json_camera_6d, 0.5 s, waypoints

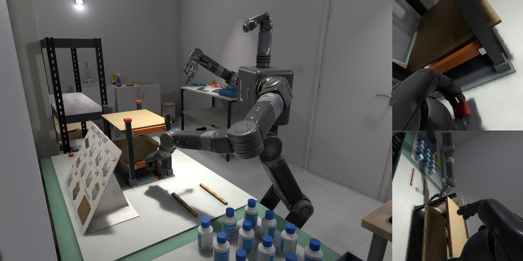R -47 -298 1575, -42 90 -9, 19 -1 -98, 96, tips 15 -12 123, 23 106 124, 7 106 125, -10 40 66, -21 39 59. L -159 191 1138, -1 95 30, 74 21 -64, 21, tips 15 -29 124, 23 -64 125, 6 -65 125, -10 -41 57, -21 -38 54. Base. Camera 598, 0 -95 -30
{"right": {"position": [-0.047, -0.298, 1.575], "rotation": [0.889, 0.426, 0.168, 0.188, -0.006, -0.982], "gripper": 0.096, "thumb": [0.015, -0.012, 0.123], "index": [0.023, 0.106, 0.124], "middle": [0.007, 0.106, 0.125], "ring": [-0.010, 0.040, 0.066], "little": [-0.021, 0.039, 0.059]}, "left": {"position": [-0.159, 0.191, 1.138], "rotation": [0.677, -0.219, 0.702, 0.736, 0.210, -0.644], "gripper": 0.021, "thumb": [0.015, -0.029, 0.124], "index": [0.023, -0.064, 0.125], "middle": [0.006, -0.065, 0.125], "ring": [-0.010, -0.041, 0.057], "little": [-0.021, -0.038, 0.054]}, "base": [0.000, 0.000, 0.000]}

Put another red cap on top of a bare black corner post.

{"right": {"position": [-0.047, -0.298, 1.575], "rotation": [0.889, 0.425, 0.167, 0.187, -0.007, -0.982], "gripper": 0.096, "thumb": [0.016, -0.012, 0.123], "index": [0.023, 0.106, 0.124], "middle": [0.007, 0.106, 0.125], "ring": [-0.010, 0.040, 0.066], "little": [-0.021, 0.039, 0.059]}, "left": {"position": [-0.111, 0.006, 1.093], "rotation": [0.797, -0.145, 0.586, 0.595, 0.353, -0.722], "gripper": 0.006, "thumb": [0.017, -0.048, 0.118], "index": [0.022, -0.054, 0.122], "middle": [0.006, -0.057, 0.122], "ring": [-0.010, -0.041, 0.057], "little": [-0.020, -0.038, 0.054]}, "base": [0.000, 0.000, 0.000]}
